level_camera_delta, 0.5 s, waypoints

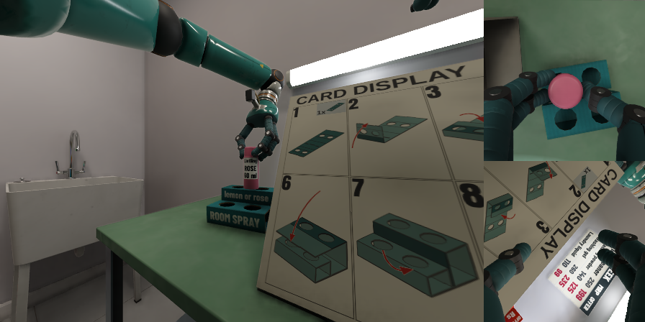R 241 -160 164, -7 55 83, -51 -74 44, 73, tips 0 -46 146, 12 44 146, -12 45 147. L 24 -20 393, -27 90 -35, -79 -1 61, 26, tips 0 24 145, 12 -17 146, -12 -22 146. Base. Head 40 0. Camera 154, 0 0 100, 100 0 0

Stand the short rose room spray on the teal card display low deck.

R500501500500500500501t500499500i500501500m500499500 L500532491501483498485t500485495i500512496m500513496 B500500500 E500501
